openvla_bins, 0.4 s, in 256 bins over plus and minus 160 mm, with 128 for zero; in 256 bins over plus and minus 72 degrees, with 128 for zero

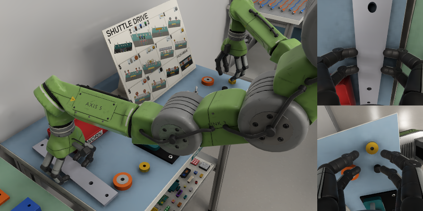R 278 -125 1189, -2 81 59, 65 46 -61, 40, tips 18 -28 146, 18 28 147, -18 28 147, -18 -28 147. L -240 181 843, -2 81 59, -63 45 -63, 42, tips 18 29 131, 18 -29 129, -18 -29 129, -18 29 129. Base. Camera 1530, 2 -80 -59

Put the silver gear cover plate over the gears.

128 128 128 128 128 128 81 128 128 128 128 128 128 128 128 128 128 128 128 145 83 109 128 136 134 55 128 128 128 128 128 128 128 128 128 128 128 128 128 128 128
